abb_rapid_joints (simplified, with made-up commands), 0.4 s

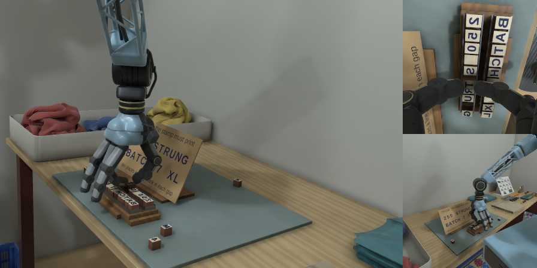R joints 53 59 63 131 -79 49 -128, 541 26 62, 1 0 -100, -97 -25 -1, 12, tips 0 -20 158, 30 100 174, 0 16 160, -30 100 173. Torso joints 515. Base. Camera 288 -922 443, 40 88 -25, 92 -39 8
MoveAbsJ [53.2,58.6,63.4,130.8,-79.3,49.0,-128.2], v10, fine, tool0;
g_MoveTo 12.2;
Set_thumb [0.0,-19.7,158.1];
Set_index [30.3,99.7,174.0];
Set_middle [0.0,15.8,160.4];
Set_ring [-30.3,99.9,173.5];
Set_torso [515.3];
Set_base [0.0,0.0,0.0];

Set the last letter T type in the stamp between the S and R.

MoveAbsJ [52.8,59.3,62.8,130.7,-80.3,48.9,-127.5], v20, fine, tool0;
g_MoveTo 0.0;
Set_thumb [0.0,-15.8,156.2];
Set_index [30.3,99.6,174.1];
Set_middle [0.0,10.3,157.9];
Set_ring [-30.3,100.6,173.1];
Set_torso [514.0];
Set_base [0.1,0.0,0.0];
